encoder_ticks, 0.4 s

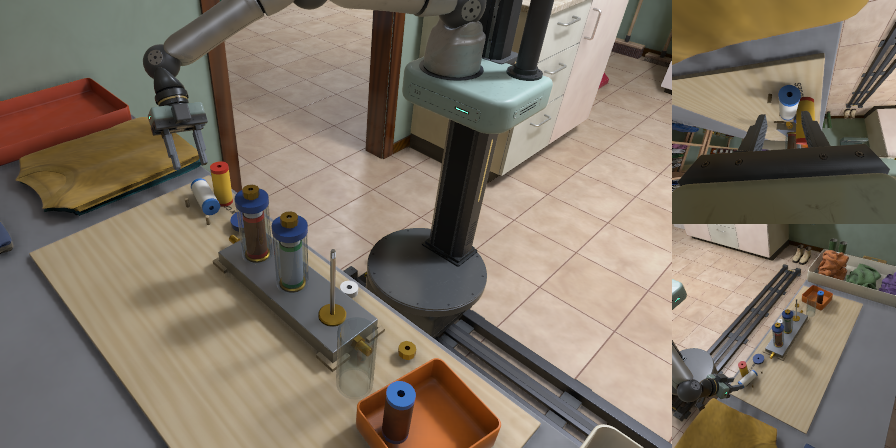R joints 29 75 8 43 38 73 58, 733 -159 82, 23 67 -71, -97 20 -12, 48. Torso joints 579. Base. Camera 1177 746 688, -54 -56 -63, -72 69 1
2374,2898,2143,2540,2484,2879,2703,48,579,0,0,2048

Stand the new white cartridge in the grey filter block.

2373,2942,2143,2482,2501,2932,2794,48,580,0,0,2048
